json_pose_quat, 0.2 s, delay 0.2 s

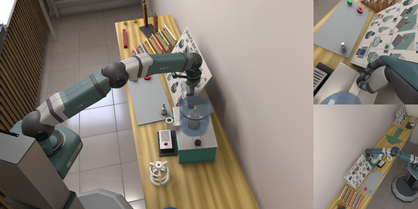R 516 -472 960, -56 -16 -82, 81 14 -57, 11, tips 15 33 124, 24 58 125, 7 60 126. Base. Camera -386 -654 1954, 63 25 -74, 31 -95 -6
{"arm": {"position": [0.516, -0.472, 0.960], "rotation": [0.173, -0.608, -0.734, 0.249], "gripper": 0.011, "thumb": [0.015, 0.033, 0.124], "index": [0.024, 0.058, 0.125], "middle": [0.007, 0.060, 0.126]}, "base": [0.000, 0.000, 0.000]}

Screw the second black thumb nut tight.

{"arm": {"position": [0.513, -0.468, 0.961], "rotation": [0.110, -0.337, -0.886, 0.297], "gripper": 0.023, "thumb": [0.015, 0.027, 0.125], "index": [0.025, 0.066, 0.125], "middle": [0.007, 0.068, 0.126]}}
